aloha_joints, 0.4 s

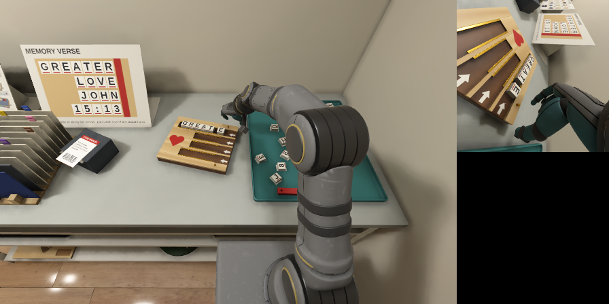R joints -9 28 3 95 33 22 -82, 582 138 80, 29 -22 -93, 52 85 -4, 32, tips 13 8 104, 13 70 105, 5 36 60. Torso joints 449. Base. Head 0 53. Camera 14 159 633, 61 0 -79, 0 -100 0
[-0.153, 0.486, 0.049, 1.662, 0.572, 0.390, -1.436, 0.40, 0.013, 0.008, 0.104, 0.013, 0.070, 0.105, 0.005, 0.036, 0.060, 0.449, 0.000, 0.000, 0.000, -0.001, 0.919]

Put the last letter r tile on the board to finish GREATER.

[-0.455, 0.591, -0.506, 1.501, 0.317, 0.589, -0.551, 0.41, 0.013, 0.008, 0.104, 0.013, 0.070, 0.105, 0.005, 0.037, 0.062, 0.449, 0.000, 0.000, 0.000, -0.001, 0.919]
